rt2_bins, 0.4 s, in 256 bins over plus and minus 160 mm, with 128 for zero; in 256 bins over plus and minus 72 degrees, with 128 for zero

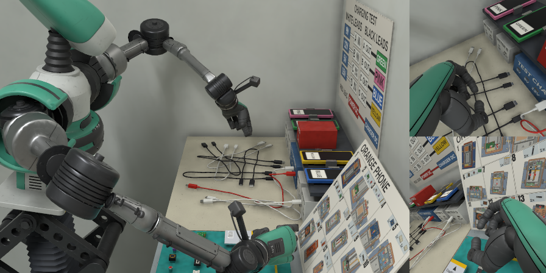R 568 -175 92, -11 92 -36, 98 16 11, 6, tips 17 31 106, 18 62 108, 6 43 74, -10 40 66, -21 39 60. L 522 316 130, 37 -10 -92, -8 -99 8, 6, tips 18 -32 106, 18 -63 108, 6 -43 74, -10 -40 66, -21 -39 59. Base. Camera 503 -1185 714, -8 93 -36, 100 8 -2

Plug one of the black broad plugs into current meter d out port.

0 128 128 128 128 128 128 238 128 128 128 128 128 128 128 128 128 128 128 128 128 128 128 139 127 102 128 128 128 237 128 128 128 128 128 128 128 128 128 128 128 128 128 128 128 128 128 128
